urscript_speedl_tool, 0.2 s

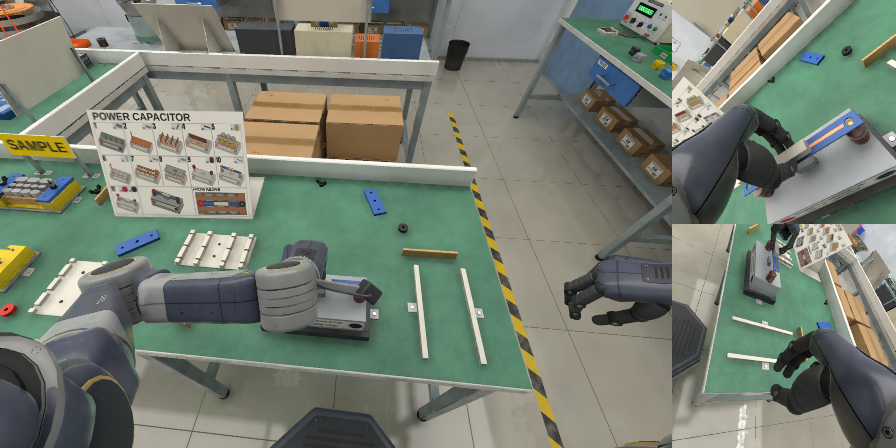R 407 443 180, 0 100 -1, -85 0 52, 15, tips 15 32 124, 24 62 125, 6 62 125, -10 40 66, -21 39 59. L -41 503 277, -4 100 8, -8 8 -99, 11, tips 15 -32 124, 24 -58 125, 7 -58 126, -11 -42 56, -22 -42 51. Base. Head 6 50. Camera 650, 0 77 64, 100 0 0

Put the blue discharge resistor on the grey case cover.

speedl(in_tool([0.000, 0.000, 0.000, 0.00, 0.00, 0.00]), a=5) # right
rq_move(214) # right
set_thumb([0.000, 0.000, 0.000]) # right
set_index([0.000, 0.000, 0.000]) # right
set_middle([0.000, 0.000, 0.000]) # right
set_ring([0.000, 0.000, 0.000]) # right
set_little([0.000, 0.000, 0.000]) # right
speedl(in_tool([-0.001, 0.001, 0.007, 0.00, 0.00, 0.00]), a=5) # left
rq_move(255) # left
set_thumb([0.000, 0.000, 0.000]) # left
set_index([0.000, 0.000, 0.000]) # left
set_middle([0.000, 0.000, 0.000]) # left
set_ring([0.000, 0.000, 0.000]) # left
set_little([0.000, 0.000, 0.000]) # left
set_base([0.000, 0.000, 0.00])
set_head([0.00, 0.00])
